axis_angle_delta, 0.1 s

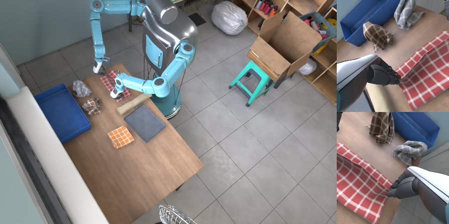R 484 -131 50, -44 10 -89, 89 -1 -45, 0, tips 13 43 125, 17 52 125, 3 50 125. L 488 90 50, -45 -8 -89, -89 2 45, 0, tips 16 -43 126, 26 -47 124, 5 -47 126. Base. Camera 932 908 1505, -39 -31 -87, -78 61 13

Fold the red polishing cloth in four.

right position: 1.0 -0.1 -1.1; rotation: -0.20 0.98 0.00 1.6; thumb: 0.5 2.3 -0.9; index: 0.2 -1.5 -0.6; middle: 0.1 -0.6 -0.3
left position: 1.0 0.0 -1.1; rotation: -0.20 0.98 0.00 1.6; gripper: 0.0; thumb: 0.1 -2.4 -1.0; index: -0.7 1.1 -0.5; middle: 0.0 0.7 -0.4
base: 0.0 0.0 0.0
